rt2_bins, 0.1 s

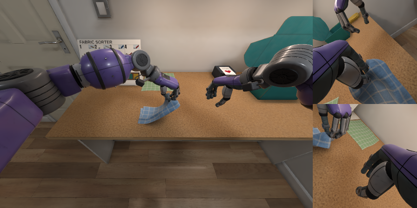R 501 -240 162, 1 1 -100, 94 34 1, 32, tips 15 23 124, 21 71 125, 4 70 125, -13 71 122. L 547 -67 122, 1 -14 -99, -3 99 -14, 0, tips 16 -41 123, 21 -56 125, 4 -56 125, -12 -52 122. Base. Head 0 46. Camera 186 0 463, 70 0 -72, 0 -100 0

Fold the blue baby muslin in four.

0 128 128 128 128 128 128 171 128 128 128 128 128 128 128 128 128 128 128 128 128 128 128 128 128 128 255 128 127 127 128 128 128 128 128 128 128 128 128 128 128 128 128 128
